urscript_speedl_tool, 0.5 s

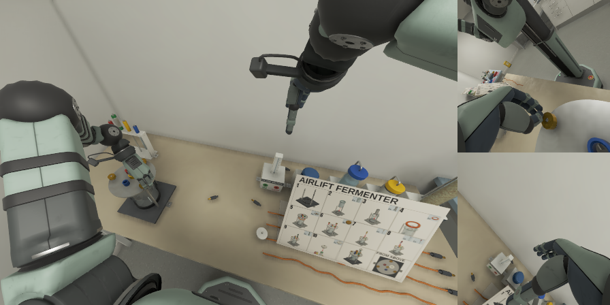R 133 206 303, 0 100 0, 27 0 96, 81, tips 13 -10 103, 18 89 104, 3 90 105, -11 90 102. L -307 514 326, 2 100 0, -79 1 61, 0, tips 16 -39 100, 20 -50 106, 5 -50 106, -8 -34 55. Base. Camera 718, 0 73 68, 100 0 0

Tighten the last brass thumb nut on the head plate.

speedl(in_tool([0.001, 0.000, 0.000, 0.00, 0.00, 0.00]), a=5) # right
rq_move(0) # right
set_thumb([0.000, 0.000, 0.000]) # right
set_index([0.000, 0.000, 0.000]) # right
set_middle([0.000, 0.000, 0.000]) # right
set_ring([0.000, 0.000, 0.000]) # right
speedl(in_tool([-0.004, -0.013, -0.007, 0.02, 0.00, 0.01]), a=5) # left
rq_move(117) # left
set_thumb([-0.004, 0.002, -0.001]) # left
set_index([0.000, 0.000, 0.000]) # left
set_middle([0.000, 0.000, 0.000]) # left
set_ring([0.000, 0.000, 0.000]) # left
set_base([0.000, 0.000, 0.000])
